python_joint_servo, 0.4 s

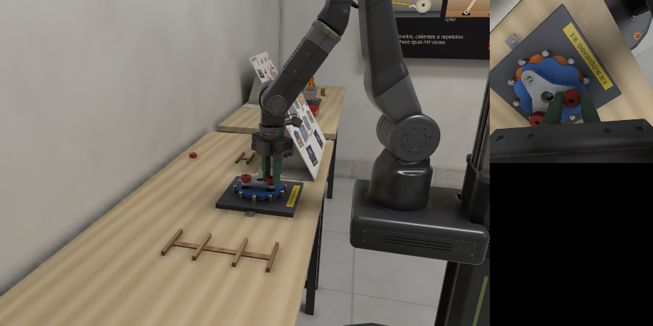R joints -17 28 117 0 35 139, 389 29 71, 0 0 -100, -85 53 0, 26. Torso joints 485. Base. Camera 184 1013 494, 26 -90 -35, -96 -27 0
arm.servo_j([-0.290, 0.490, 2.043, -0.007, 0.611, 2.421])
arm.gripper.move(0.026)
torso.move(0.485)
base.move(0.000, 0.000, 0.000)

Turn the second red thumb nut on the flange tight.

arm.servo_j([-0.289, 0.489, 2.047, -0.006, 0.600, 2.617])
arm.gripper.move(0.041)
